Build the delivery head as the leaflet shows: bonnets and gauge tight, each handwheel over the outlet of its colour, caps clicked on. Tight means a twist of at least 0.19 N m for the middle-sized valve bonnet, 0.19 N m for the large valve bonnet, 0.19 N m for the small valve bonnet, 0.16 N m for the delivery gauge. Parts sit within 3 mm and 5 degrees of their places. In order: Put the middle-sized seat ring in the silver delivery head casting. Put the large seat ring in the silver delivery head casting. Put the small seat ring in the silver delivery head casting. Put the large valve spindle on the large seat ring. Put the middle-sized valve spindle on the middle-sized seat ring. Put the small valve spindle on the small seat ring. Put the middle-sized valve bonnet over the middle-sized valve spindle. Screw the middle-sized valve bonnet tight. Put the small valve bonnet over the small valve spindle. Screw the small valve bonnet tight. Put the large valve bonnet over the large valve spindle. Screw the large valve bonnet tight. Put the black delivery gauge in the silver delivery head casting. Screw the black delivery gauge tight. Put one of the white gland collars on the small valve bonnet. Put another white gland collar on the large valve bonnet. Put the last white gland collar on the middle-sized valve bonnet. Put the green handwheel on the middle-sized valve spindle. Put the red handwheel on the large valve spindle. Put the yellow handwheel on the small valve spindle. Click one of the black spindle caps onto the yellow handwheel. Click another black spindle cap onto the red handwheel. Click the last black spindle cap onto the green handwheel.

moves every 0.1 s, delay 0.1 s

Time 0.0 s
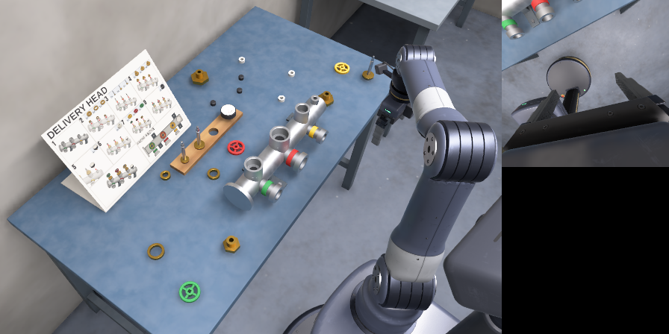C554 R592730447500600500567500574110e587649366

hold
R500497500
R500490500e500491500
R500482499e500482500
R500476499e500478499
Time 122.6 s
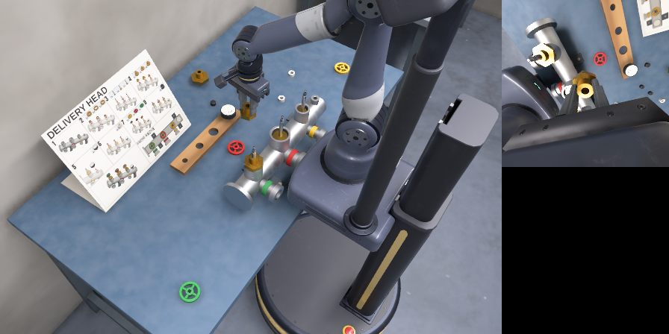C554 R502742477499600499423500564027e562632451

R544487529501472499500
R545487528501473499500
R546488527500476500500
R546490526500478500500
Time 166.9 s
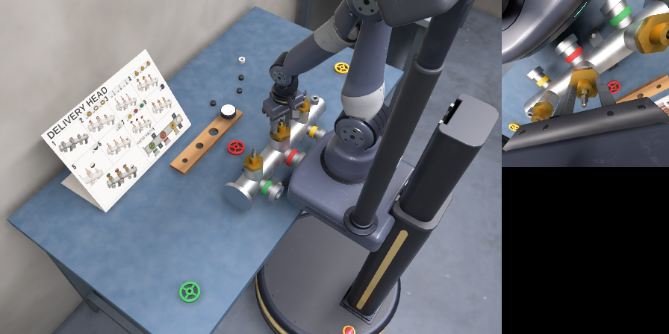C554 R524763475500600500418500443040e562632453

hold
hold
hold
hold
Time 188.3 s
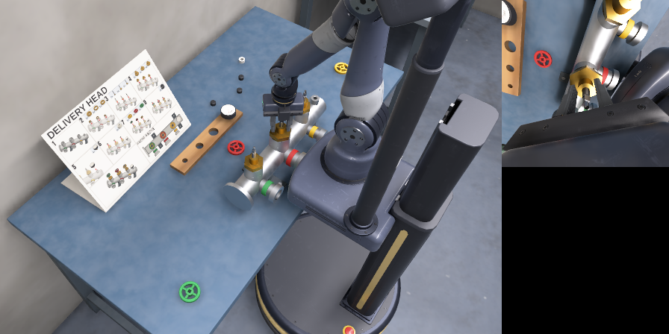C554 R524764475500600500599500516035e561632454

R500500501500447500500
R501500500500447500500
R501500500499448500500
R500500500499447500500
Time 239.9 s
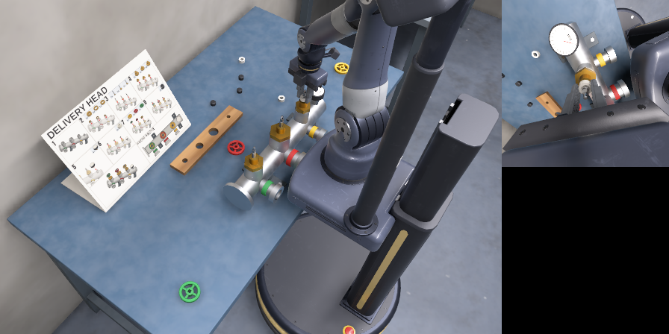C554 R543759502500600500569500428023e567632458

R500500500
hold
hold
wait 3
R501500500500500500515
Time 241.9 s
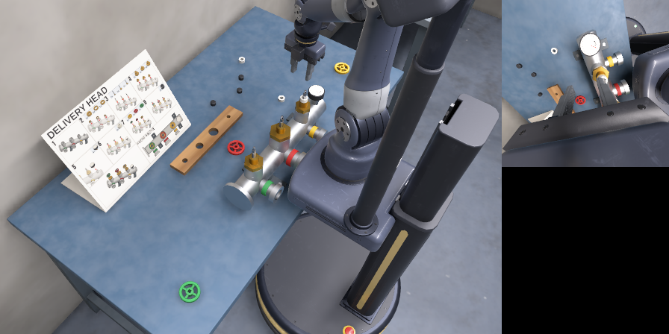C554 R540745515500600500578500437044e568632457

R490533538500486500500
R490537537500486500500
R490540534501486500500
R491543529501486500500
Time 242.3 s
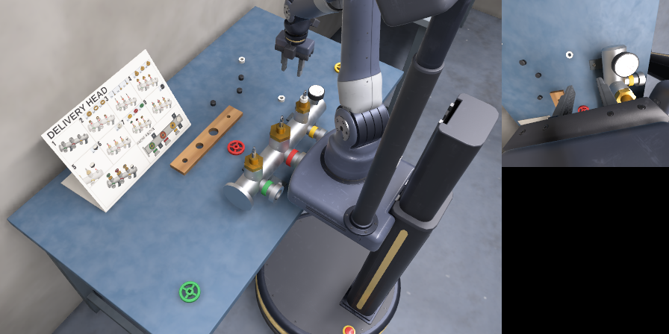C554 R535759532500600499589500455044e559639480

R493545525501487501500
R495545519501488501500
R497543513501490500500
R498536507501493500500
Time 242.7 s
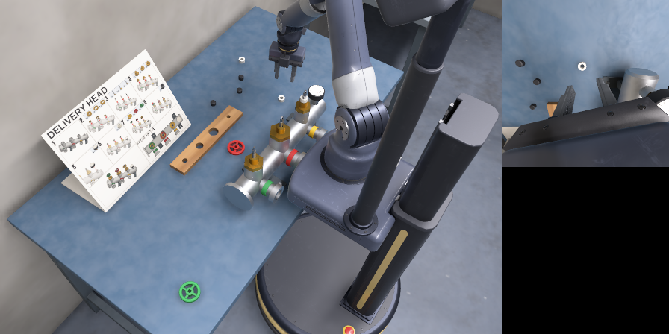C554 R531781544500600500597500475044e550654502

R499530503500496500500
R500523501500498500500
R501517500
R501510500
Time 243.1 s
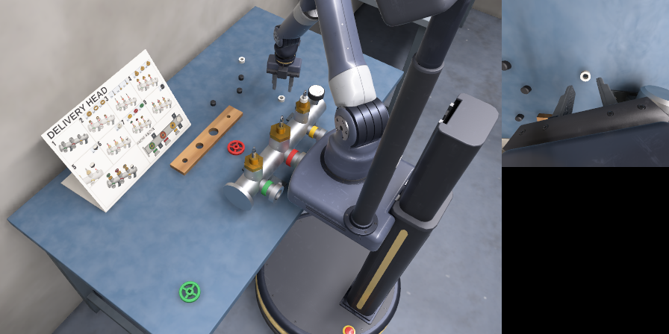C554 R531793546500600500598500480044e547661509

hold
hold
hold
R500500499
hold
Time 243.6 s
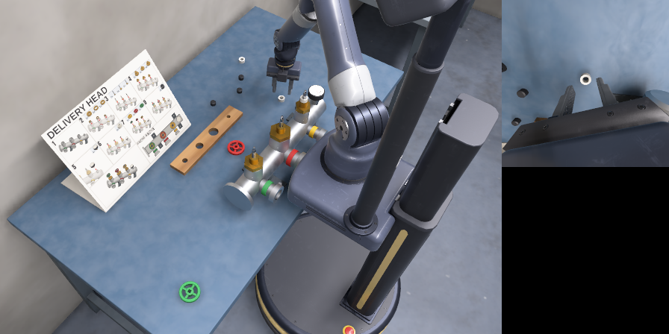C554 R531795546500600500598500480044e547662509

R500500498
hold
hold
R501500500
R501507500
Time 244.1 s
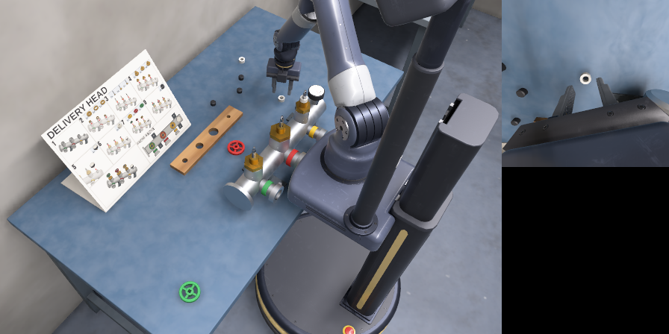C554 R531795545500600500598500480044e546662509

R501515499
R501518499
R500516500
R500512500500499501500
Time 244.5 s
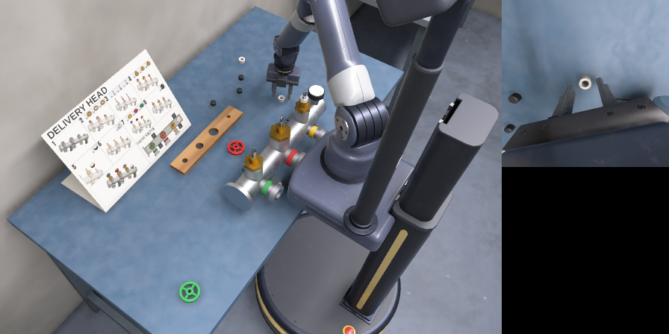C554 R531802545500600500598500480044e545666512

R500508499
R501504499
hold
hold
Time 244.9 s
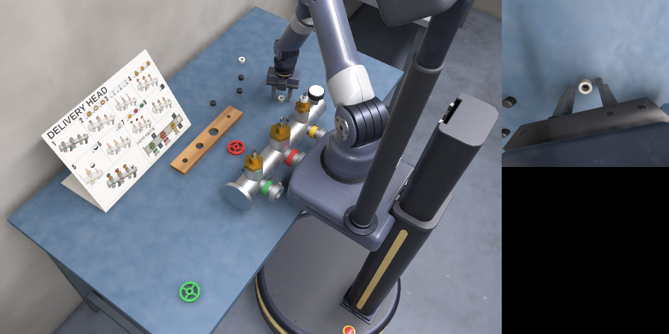C554 R531805545499600500598500481044e545669514

R500499500501500500460
R500499500500500500460
R500499499500500500462
hold
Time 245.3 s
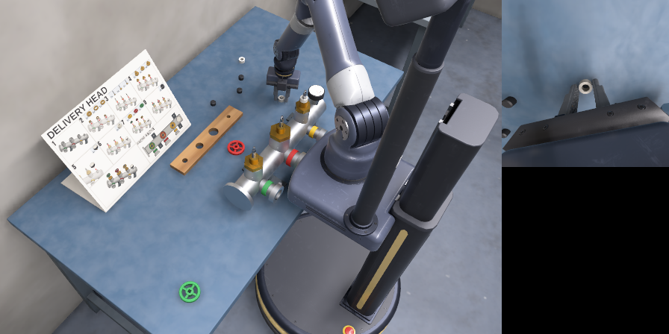C554 R531805545500600500598500481024e544669514

hold
hold
R501498500
R501487499
R500474496500498500500
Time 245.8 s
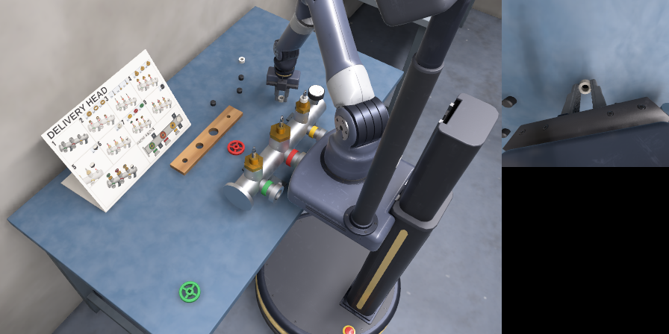C554 R531804545500600500598500481021e545668514

R499463489500495500500
R499458481500493500500
R499458473500492500500
R498461468499492500500
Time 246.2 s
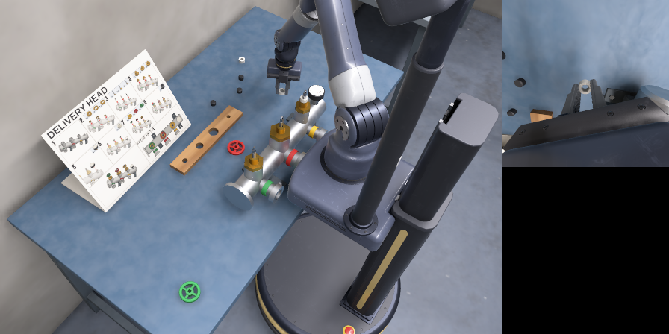C554 R530788539499600501599501489021e548653500

R497463465499491500500
R497465462500489499500
R497467460500489499500
R496469458499489500500
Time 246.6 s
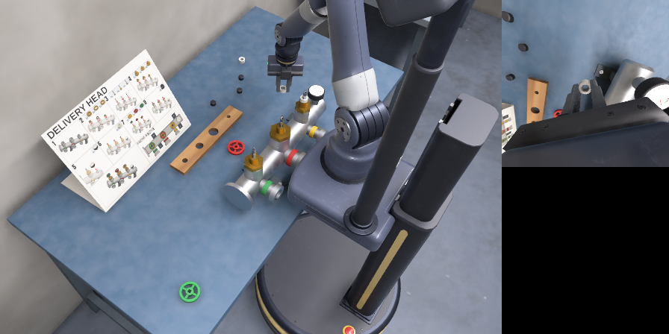C554 R529774526500600501600500502021e551643486

R497470459499489500500
R497470459499489500500
R496470458499489500500
R496471459500490500500
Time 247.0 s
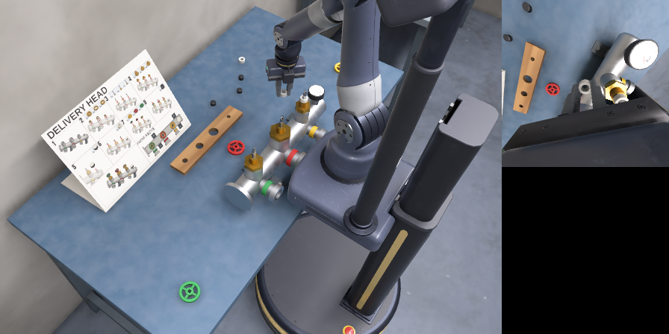C554 R528760507500600501598500519021e559634466

R496472459500491500500
R496473459499491500500
R497476460499492500500
R497482464499494500500
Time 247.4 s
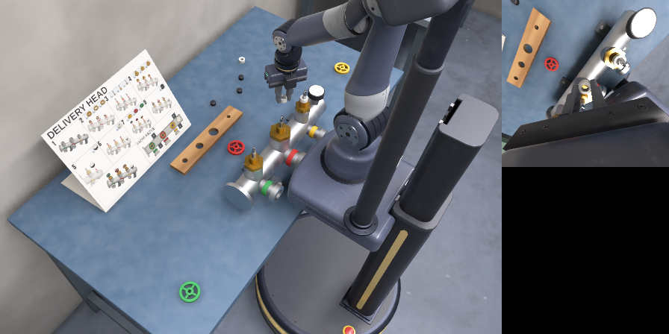C554 R526748489500600501595500533021e572631448

R497492471499496500500
R497501478499497500500
R498508488
R499510496
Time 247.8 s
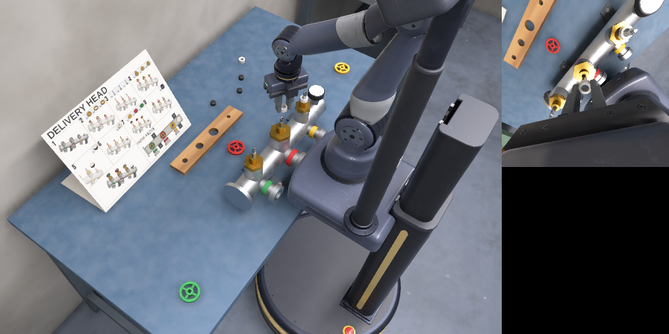C554 R525743476500600501592499539021e581632442

R500507500
R500503501
hold
hold
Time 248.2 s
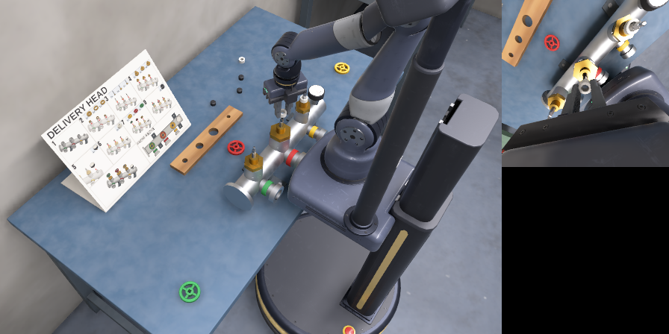C554 R525747474500600500592500540021e579631443

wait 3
R500499501
R501499502
hold
hold
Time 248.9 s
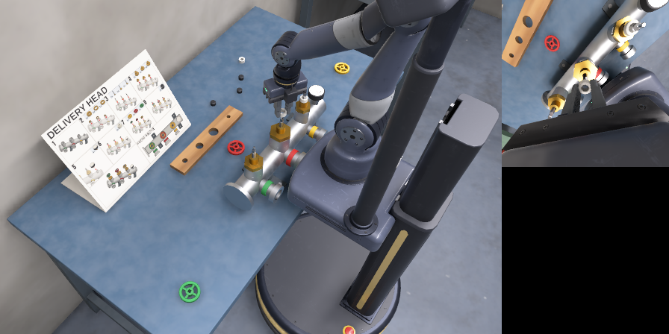C554 R525746475500600500592500540021e579631443

R500500500
hold
R500503501
R501505501
R501505501
R500505500
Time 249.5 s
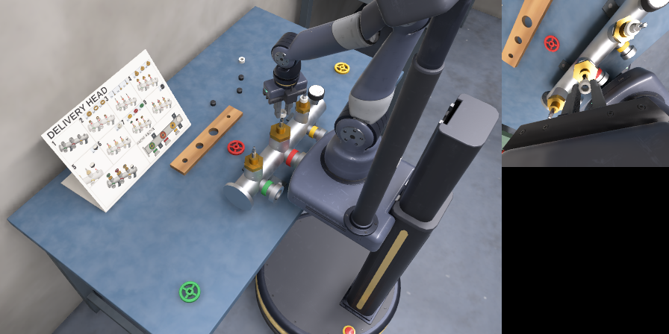C554 R525748475500600500592500540021e578631444

R500505500
R501505500
R501505501
R500505501
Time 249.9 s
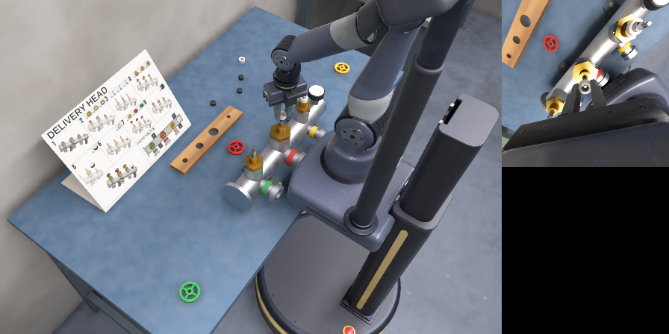C554 R525750475500600500592500540021e576631445

R500505500
R501505500
R501505500
R500505500
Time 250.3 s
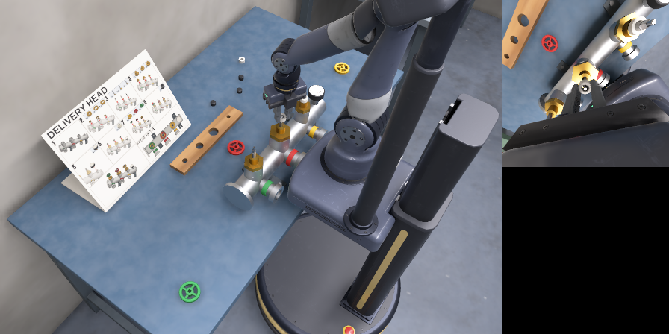C554 R525752475500600500592500540021e574631446

R500505500
R500505501
R500505501
R500505501
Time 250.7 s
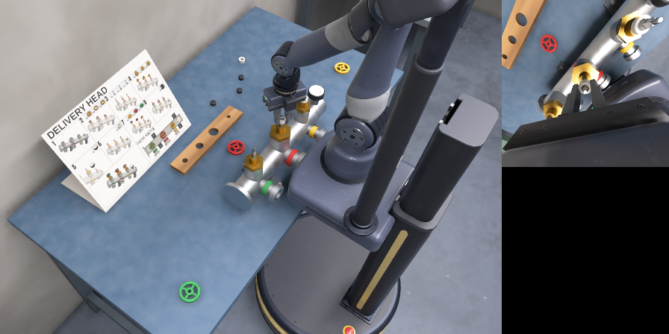C554 R525754475500600500592500540021e572631447

R501506500
R501505500
R500505500
R500505501
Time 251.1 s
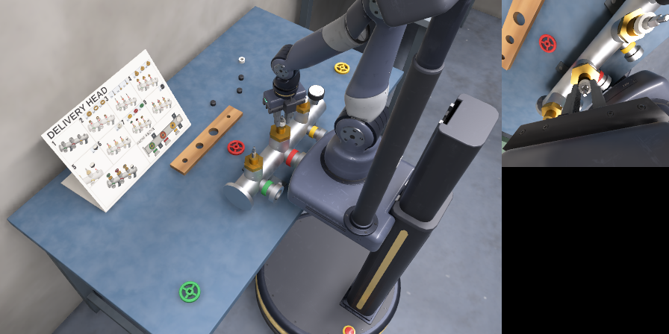C554 R525757475500600500592500540021e569631449

R500505501
R501505500
R501505500
R500505500
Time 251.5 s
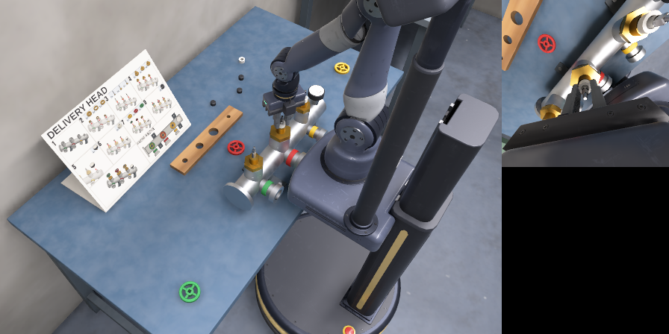C554 R525759475500600500592500540021e567631450

R500500500
hold
hold
hold
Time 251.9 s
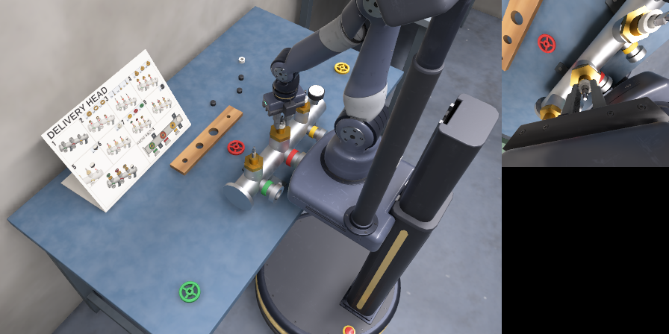C554 R525759475500600501592500540021e567632450

hold
hold
R501500501500500500515
hold
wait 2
